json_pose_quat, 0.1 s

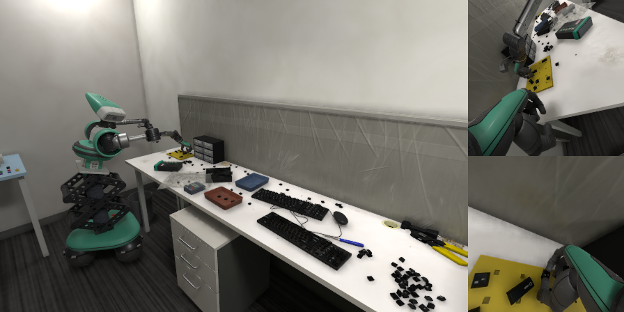R 746 -59 4, 0 0 -100, 97 -24 0, 4, tips 18 33 105, 19 60 106, 6 43 72, -10 40 64, -21 39 58. L 549 189 85, 0 -1 -100, -45 89 -1, 10, tips 18 -30 106, 18 -65 107, 6 -44 74, -10 -40 66, -21 -39 59. Base. Camera -181 -2005 702, 57 76 -33, 80 -60 -1
{"right": {"position": [0.746, -0.059, 0.004], "rotation": [0.000, 0.789, 0.615, 0.003], "gripper": 0.004, "thumb": [0.018, 0.033, 0.105], "index": [0.019, 0.060, 0.106], "middle": [0.006, 0.043, 0.072], "ring": [-0.010, 0.040, 0.064], "little": [-0.021, 0.039, 0.058]}, "left": {"position": [0.549, 0.189, 0.085], "rotation": [0.000, 0.230, -0.973, 0.003], "gripper": 0.010, "thumb": [0.018, -0.030, 0.106], "index": [0.018, -0.065, 0.107], "middle": [0.006, -0.044, 0.074], "ring": [-0.010, -0.040, 0.066], "little": [-0.021, -0.039, 0.059]}, "base": [0.000, 0.000, 0.000]}

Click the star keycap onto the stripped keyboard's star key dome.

{"right": {"position": [0.746, -0.060, 0.004], "gripper": 0.000, "thumb": [0.018, 0.035, 0.105], "index": [0.019, 0.058, 0.106], "middle": [0.006, 0.043, 0.069], "ring": [-0.010, 0.040, 0.061], "little": [-0.020, 0.040, 0.055]}, "left": {"index": [0.017, -0.064, 0.108], "ring": [-0.010, -0.040, 0.065]}}
